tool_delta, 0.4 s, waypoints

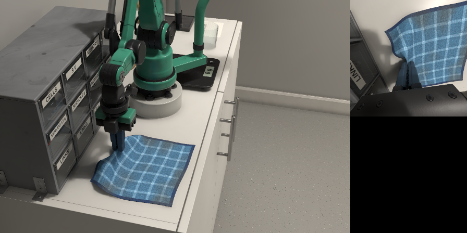R -123 591 683, -1 100 0, 96 1 -26, 2. Camera 1440, 0 60 80, 100 0 0

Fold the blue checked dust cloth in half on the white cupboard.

R499557480500500500501
